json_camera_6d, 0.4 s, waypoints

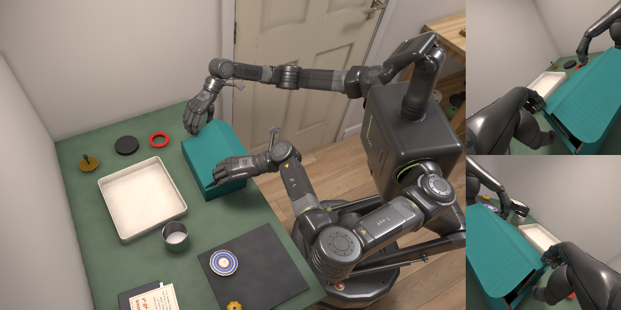R -110 -91 1237, -10 83 55, -61 38 -69, 52, tips 15 14 124, 21 81 125, 4 80 126, -13 80 121, -28 82 109. L -13 67 1112, -32 49 81, 95 16 27, 50, tips 16 -15 125, 21 -81 126, 4 -79 125, -13 -79 121, -28 -81 109. Base. Camera 1817, 2 -62 -78
{"right": {"position": [-0.110, -0.091, 1.237], "rotation": [0.788, 0.399, -0.469, -0.608, 0.384, -0.695], "gripper": 0.052, "thumb": [0.015, 0.014, 0.124], "index": [0.021, 0.081, 0.125], "middle": [0.004, 0.080, 0.126], "ring": [-0.013, 0.080, 0.121], "little": [-0.028, 0.082, 0.109]}, "left": {"position": [-0.013, 0.067, 1.112], "rotation": [-0.002, -0.858, 0.513, 0.949, 0.161, 0.273], "gripper": 0.050, "thumb": [0.016, -0.015, 0.125], "index": [0.021, -0.081, 0.126], "middle": [0.004, -0.079, 0.125], "ring": [-0.013, -0.079, 0.121], "little": [-0.028, -0.081, 0.109]}, "base": [0.000, 0.000, 0.000]}

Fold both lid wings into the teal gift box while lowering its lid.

{"right": {"position": [-0.112, -0.094, 1.235], "rotation": [0.778, 0.459, -0.429, -0.627, 0.541, -0.560], "gripper": 0.047, "thumb": [0.015, 0.014, 0.124], "index": [0.021, 0.076, 0.125], "middle": [0.004, 0.079, 0.125], "ring": [-0.013, 0.079, 0.121], "little": [-0.028, 0.082, 0.109]}, "left": {"position": [-0.014, 0.066, 1.107], "rotation": [-0.021, -0.820, 0.572, 0.993, 0.048, 0.106], "gripper": 0.048, "thumb": [0.015, -0.015, 0.125], "index": [0.021, -0.078, 0.126], "middle": [0.004, -0.079, 0.125], "ring": [-0.013, -0.079, 0.121], "little": [-0.028, -0.081, 0.109]}, "base": [0.000, 0.000, 0.000]}
